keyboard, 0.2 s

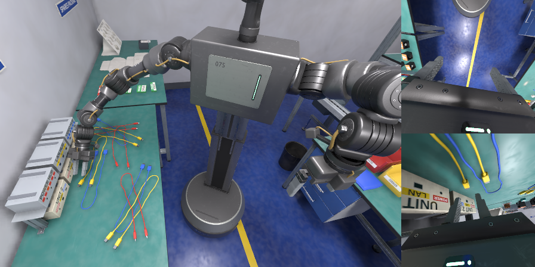R -573 821 505, -10 72 -69, 99 0 -14, 34. L 321 431 236, 0 100 0, 99 0 14, 110. Camera 883, 4 71 71, 100 -5 0

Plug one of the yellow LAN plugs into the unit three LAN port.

R> d2 r1 s2 i2
